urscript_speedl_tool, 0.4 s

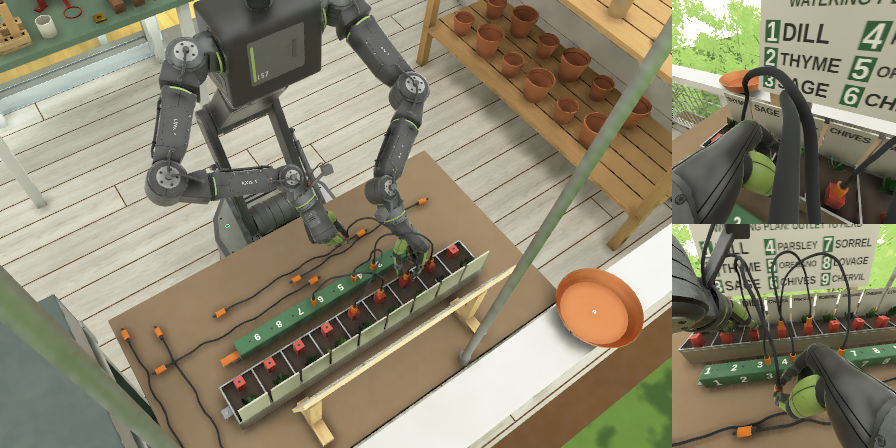R 58 1311 782, 61 79 10, 17 -1 -99, 1, tips 15 36 124, 16 59 126, 7 45 63, -10 44 55, -22 42 50. L 212 1299 670, -14 80 -59, -97 2 26, 6, tips 16 -32 124, 16 -62 126, 7 -45 63, -10 -43 56, -22 -42 51. Base. Camera 2206, 2 85 53, 100 -3 0

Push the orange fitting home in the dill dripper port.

speedl(in_tool([0.000, -0.001, -0.001, 0.00, 0.00, 0.00]), a=5) # right
rq_move(255) # right
set_thumb([0.000, 0.000, 0.000]) # right
set_index([0.000, 0.000, 0.000]) # right
set_middle([0.000, 0.000, 0.000]) # right
set_ring([0.000, 0.000, 0.000]) # right
set_little([0.000, 0.000, 0.000]) # right
speedl(in_tool([0.003, -0.003, -0.006, -0.06, -0.49, -0.03]), a=5) # left
rq_move(220) # left
set_thumb([-0.003, 0.003, 0.000]) # left
set_index([-0.001, -0.002, 0.000]) # left
set_middle([-0.001, 0.000, 0.011]) # left
set_ring([0.000, 0.003, 0.014]) # left
set_little([0.002, 0.004, 0.012]) # left
set_base([0.000, 0.000, 0.000])
